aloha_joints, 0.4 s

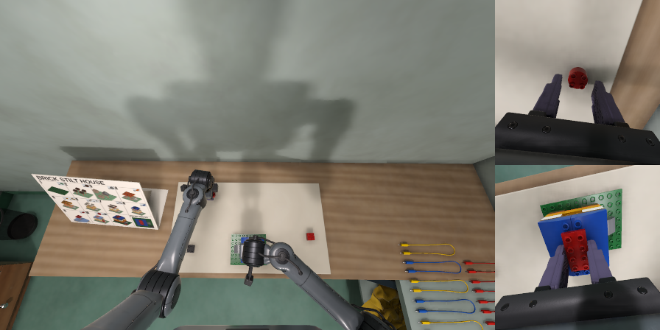R joints -11 14 -47 106 -35 -88 84, 193 -22 917, 0 0 -100, 1 100 0, 31. L joints 5 -1 -10 74 1 -79 -84, 441 173 855, 0 0 -100, 100 -5 0, 46. Torso joints 658. Base. Head 0 68. Camera 217 0 1766, 37 0 -93, 0 -100 0
[0.080, -0.022, -0.173, 1.291, 0.026, -1.372, -1.472, 0.49, -0.196, 0.251, -0.816, 1.856, -0.616, -1.532, 1.469, 0.33, 0.658, 0.000, 0.000, 0.000, -0.001, 1.187]

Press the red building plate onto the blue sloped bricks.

[0.106, -0.026, -0.170, 1.189, 0.019, -1.298, -1.466, 0.06, -0.198, 0.254, -0.816, 1.857, -0.612, -1.531, 1.466, 0.43, 0.657, 0.000, 0.000, 0.000, 0.000, 1.187]
